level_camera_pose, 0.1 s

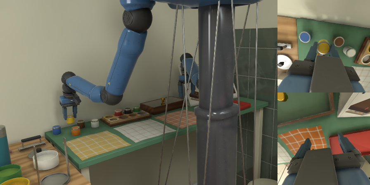R 286 427 1761, 0 100 1, 84 0 54, 94. L -403 450 1480, -14 97 22, 86 1 51, 43. Base. Camera 537, -1 22 97, 100 6 0
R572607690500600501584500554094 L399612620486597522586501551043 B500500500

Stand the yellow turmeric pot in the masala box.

L406609625486597522586501551038
